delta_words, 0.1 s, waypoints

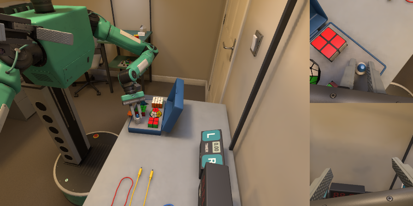R -182 78 273, 95 7 -29, -25 -36 -90, 110. L -95 585 640, 22 80 -55, -93 0 -38, 21. Base. Camera 660, -1 61 79, 100 1 0

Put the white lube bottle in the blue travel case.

R right 0 tipaway 0 L down 8 tipnear 1 close 2 B500500500
